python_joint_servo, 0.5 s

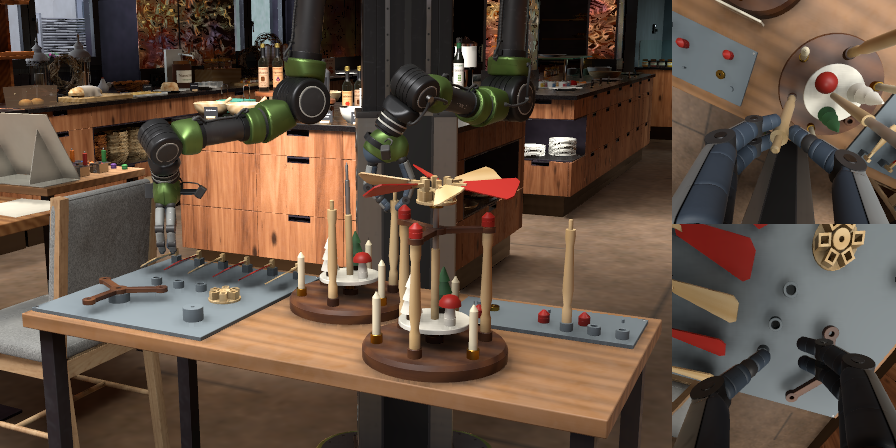R joints 57 0 85 -31 -103 -61, 228 -540 99, 7 0 -100, 100 3 7, 29, tips 0 -24 146, 12 22 147, -12 22 146. L joints -42 -3 106 27 -84 125, 343 -67 203, 2 12 -99, -16 -98 -12, 8, tips 0 12 144, 12 -12 146, -12 -13 146. Torso joints 835. Base. Camera 2119 -200 539, -98 1 -21, 1 100 -1
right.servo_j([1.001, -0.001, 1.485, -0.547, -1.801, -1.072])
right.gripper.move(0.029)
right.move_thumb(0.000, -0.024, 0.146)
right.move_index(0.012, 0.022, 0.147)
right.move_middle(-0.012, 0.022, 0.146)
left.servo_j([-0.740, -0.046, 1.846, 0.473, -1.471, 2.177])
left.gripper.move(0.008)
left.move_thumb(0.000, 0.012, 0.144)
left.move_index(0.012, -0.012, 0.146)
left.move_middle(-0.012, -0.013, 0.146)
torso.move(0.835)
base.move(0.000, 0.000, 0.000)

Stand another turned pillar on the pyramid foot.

right.servo_j([1.002, -0.001, 1.486, -0.547, -1.801, -1.072])
right.move_middle(-0.012, 0.023, 0.146)
left.servo_j([-0.737, -0.048, 1.857, 0.474, -1.480, 2.178])
left.gripper.move(0.026)
left.move_thumb(0.000, 0.022, 0.145)
left.move_index(0.012, -0.021, 0.146)
left.move_middle(-0.012, -0.022, 0.146)
base.move(0.000, 0.000, 0.001)
